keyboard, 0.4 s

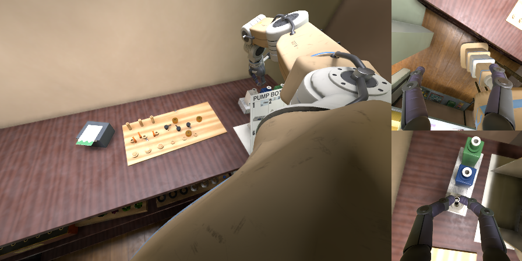R 336 493 685, 41 88 23, 47 0 -88, 6, tips 0 -11 145, 0 11 146. L -462 192 -80, 0 100 0, 67 0 75, 126, tips 0 75 146, 0 -74 147. Base. Head -48 53. Camera 1472, 0 80 59, 100 0 0

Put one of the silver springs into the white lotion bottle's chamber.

R> a2 r1 s2 x6
